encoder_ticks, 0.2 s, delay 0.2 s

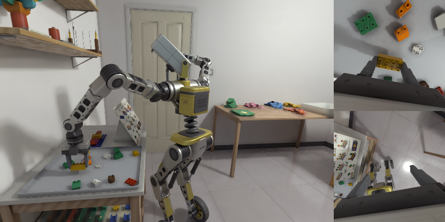R joints 148 46 -112 104 -47 103 -125, 345 -205 428, 0 0 -100, 0 -100 0, 110. L joints 39 118 -96 92 -58 40 -73, 102 639 51, 0 0 -100, -50 -87 0, 62. Torso joints 384. Base. Camera -688 777 503, 72 -64 -25, -66 -75 1
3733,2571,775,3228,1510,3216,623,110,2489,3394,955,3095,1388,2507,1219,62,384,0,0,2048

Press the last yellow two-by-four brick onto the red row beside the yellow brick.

3734,2571,776,3227,1510,3217,623,110,2407,3388,1164,3198,1273,2575,1445,52,383,0,0,2048
